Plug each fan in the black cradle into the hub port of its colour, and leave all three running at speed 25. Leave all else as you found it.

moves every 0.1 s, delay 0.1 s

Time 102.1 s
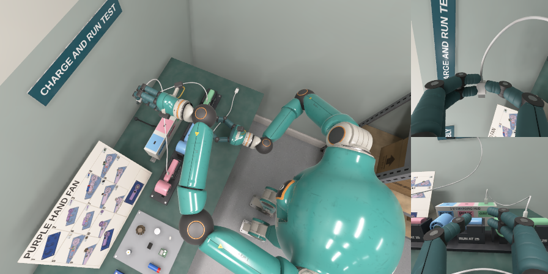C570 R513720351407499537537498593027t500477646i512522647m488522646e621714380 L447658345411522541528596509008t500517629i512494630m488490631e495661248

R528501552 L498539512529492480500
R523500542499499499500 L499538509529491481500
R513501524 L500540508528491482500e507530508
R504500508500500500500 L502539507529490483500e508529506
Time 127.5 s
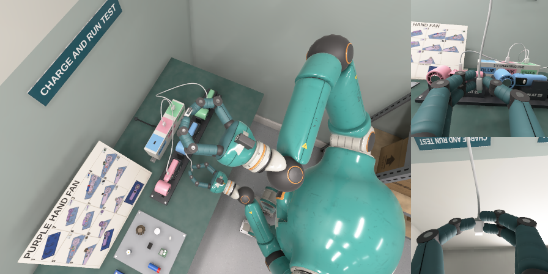C570 R490592297414470542456500410008t500485629i512508630m488512630e573603339 L489726299410497544544499590009t500514645i512487647m488488647e574753209

Lt500498500i500505500m500503500
Lt500501500i500506500m500500499
Lt500494498i500505498m500506498
Lt500482492i500513494m500515494
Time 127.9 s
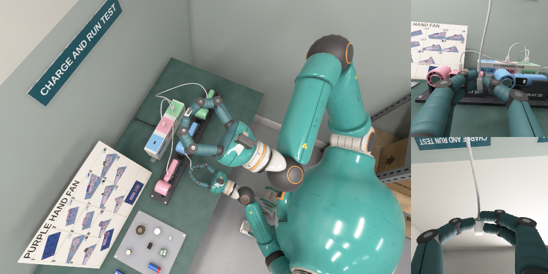C570 R490592297414470542456500410008t500485629i512508630m488512630e573603339 L489726299410497544544499590006t500513646i512491647m488489647e574753209

Lt500472485i500519489m500522490
Lt500471483i500521488m500524488
hold
hold
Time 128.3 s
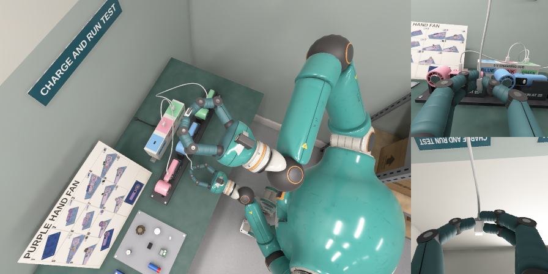C570 R490592297414470542456500410008t500485629i512508630m488512630e573603339 L489726299410497544544499590003t500511645i512492646m488490647e574753209

hold
hold
hold
R491503512 L502491511499500500500
R482507526 L504481524e492497526
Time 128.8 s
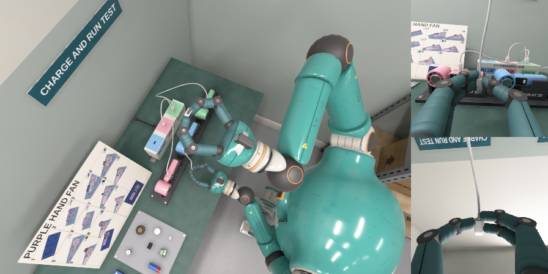C570 R489593298414470542456500410008t500485629i512508630m488512630e573604340 L490725300410497544544500590003t500511645i512492646m488490647e573752211

R475511537 L505481541498500501500e479495535
R472512541 L505485553498499501500e466491541
R472512542 L502489559498499501500e465486546
R473511541 L496494558498500501500e475482547
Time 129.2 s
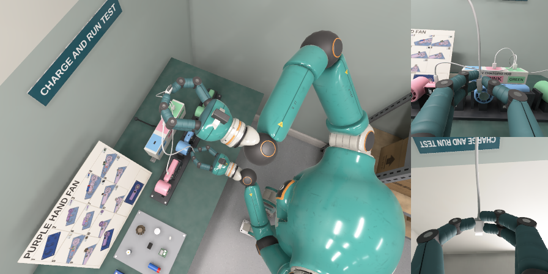C570 R477598315414470542456500410008t500485629i512508630m488512630e572611350 L491718322410497543543503590003t500511645i512492646m488490647e561748229

R476510535 L488499545498500500500e482483537
R482508526 L482502529498500500500
R490505514 L486502515
L493502506
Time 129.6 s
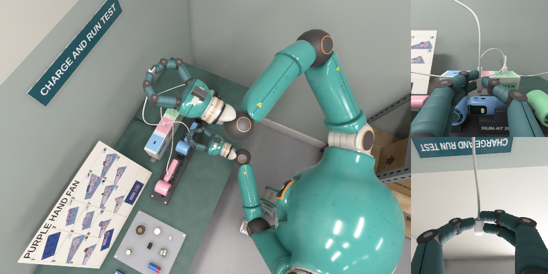C570 R469601327414470542456500410008t500485629i512508630m488512630e572616355 L485718336410497543543506590003t500511645i512492646m488490647e555742241

hold
hold
L500500500
hold
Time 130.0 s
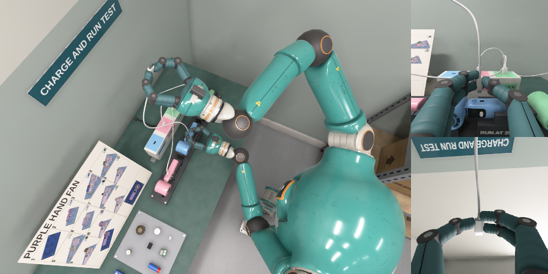C570 R469601327414470542456500410008t500485629i512508630m488512630e572616356 L485718337410497543543505590003t500511645i512492646m488490647e554742242

hold
hold
hold
hold
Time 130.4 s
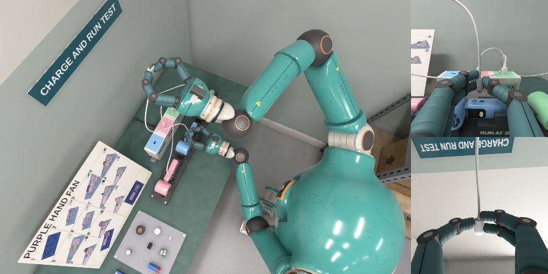C570 R469601327414470542456500410008t500485629i512508630m488512630e572616356 L485718337410497543543505590003t500511645i512492646m488490647e554742242

hold
hold
hold
L500501500
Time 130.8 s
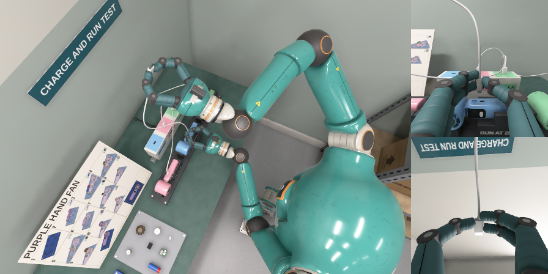C570 R469601327414470542456500410008t500485629i512508630m488512630e572616356 L485718337410497543543505590003t500511645i512492646m488490647e554742242

L501507502
L502512503500500501500
L502509503
L500504501
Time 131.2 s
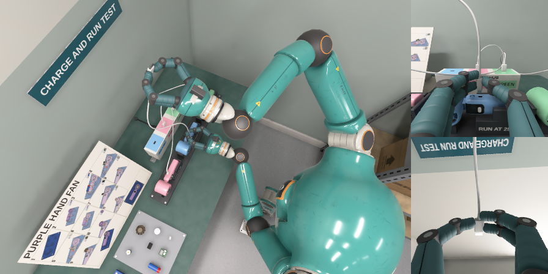C570 R469601327414470542456500410008t500485629i512508630m488512630e572616356 L485721338410496543543506590003t500511645i512492646m488490647e554742241

hold
L500500500
hold
hold
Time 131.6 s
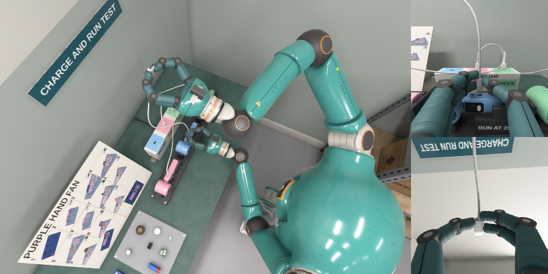C570 R469601327414470542456500410008t500485629i512508630m488512630e572616356 L485722338410496543543506590003t500511645i512492646m488490647e554742241

L500501500
L500502500502500500500
L500503500
L500503500
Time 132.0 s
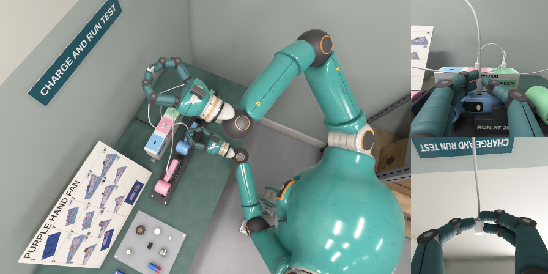C570 R469601327414470542456500410008t500485629i512508630m488512630e572616356 L485722338410496543543504590003t500511645i512492646m488490647e554742241

L500503500
L500503500
L500504500
L500505500
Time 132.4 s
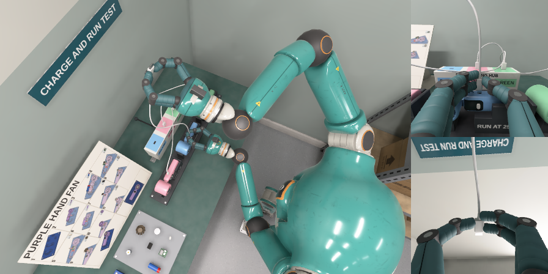C570 R469601327414470542456500410008t500485629i512508630m488512630e572616356 L485723338410495543543504590003t500511645i512492646m488490647e554742241

L500505500
hold
hold
hold
L499506500
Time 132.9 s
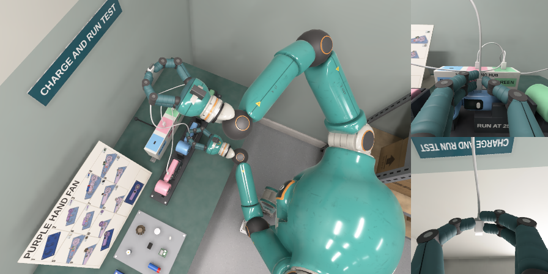C570 R469601327414470542456500410008t500485629i512508630m488512630e572616356 L485723338410495543543504590003t500511645i512492646m488490647e554742241

L499507500
L499508500
L499510500
L498511500499500498500
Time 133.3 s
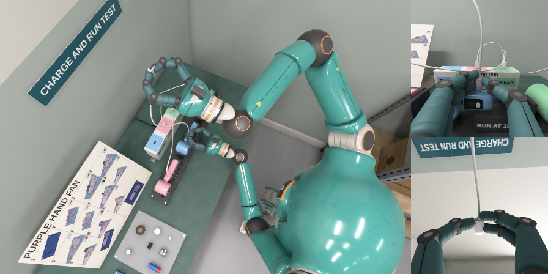C570 R469601327414470542456500410008t500485629i512508630m488512630e572616355 L485724338410494543543504590003t500511645i512492646m488490647e554742241

R499500501 L498512500
hold
L499512499
hold
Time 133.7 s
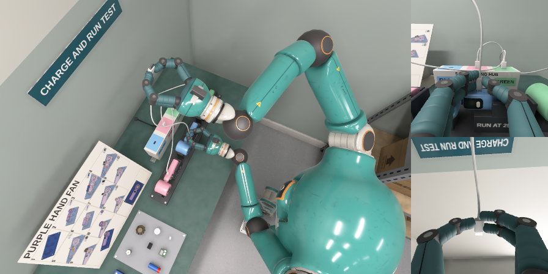C570 R469601327414470542456500410008t500485629i512508630m488512630e572616356 L485724338410494543543504590003t500511645i512492646m488490647e554742241

hold
hold
L498511500
hold
hold
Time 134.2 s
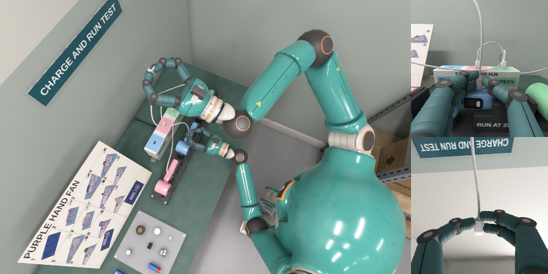C570 R469601327414470542456500410008t500485629i512508630m488512630e572616356 L485724338410494543543504590003t500511645i512492646m488490647e554742241

hold
hold
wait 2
L498513499
L498515499
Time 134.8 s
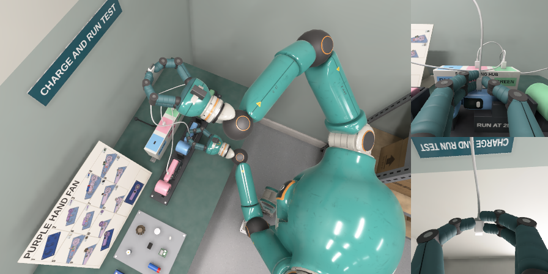C570 R469601327414470542456500410008t500485629i512508630m488512630e572616356 L485724338410494543543504590003t500511645i512492646m488490647e554742241

L497515500
L496515500
L496515500
L497515500
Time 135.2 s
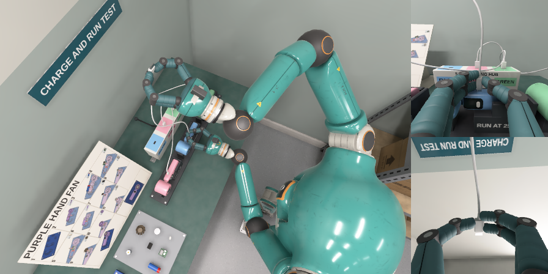C570 R469601327414470542456500410008t500485629i512508630m488512630e572616356 L485724338410494543543504590003t500511645i512492646m488490647e553742241

L499515499
L500515498
hold
hold
